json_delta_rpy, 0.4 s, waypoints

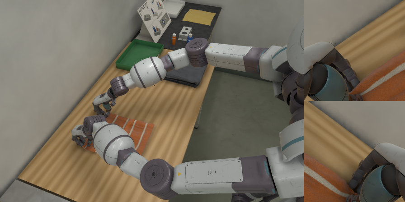R 921 -259 21, -2 0 -100, 100 -4 -2, 13, tips 21 41 153, 29 76 155, 6 72 155. L 939 -41 21, -2 0 -100, -99 14 2, 13, tips 22 -41 153, 29 -76 154, 6 -73 154. Base. Camera 398 674 1136, 17 -69 -70, -97 -24 0

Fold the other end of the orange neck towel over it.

{"right": {"position": {"x": -0.3, "y": 0.2, "z": -4.9}, "grip": 0.00, "thumb": {"thumb_x": -0.1, "thumb_y": 4.6, "thumb_z": 0.1}, "index": {"index_x": 0.0, "index_y": -8.8, "index_z": 0.1}, "middle": {"middle_x": 0.0, "middle_y": -8.0, "middle_z": 0.1}}, "left": {"position": {"x": 0.7, "y": -0.3, "z": -2.0}, "grip": 0.02, "thumb": {"thumb_x": 0.0, "thumb_y": -3.5, "thumb_z": 0.1}, "index": {"index_x": 0.0, "index_y": 7.4, "index_z": 0.1}, "middle": {"middle_x": 0.0, "middle_y": 8.1, "middle_z": 0.1}}, "base": {"forward": 0.0, "left": -0.1, "turn_left": 0.0}}
